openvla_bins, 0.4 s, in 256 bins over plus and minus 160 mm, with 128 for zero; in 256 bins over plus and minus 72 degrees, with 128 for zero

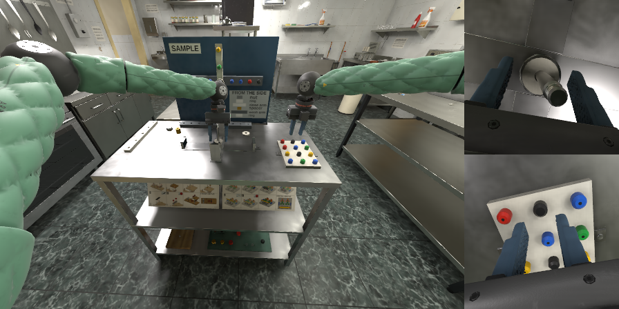R 296 -104 719, 0 80 60, 100 2 -3, 32. L -65 -73 727, -1 98 22, -100 -2 3, 61. Camera 429, 0 -80 -61

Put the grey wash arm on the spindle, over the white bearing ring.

128 128 128 128 128 128 74 128 127 127 128 128 128 149
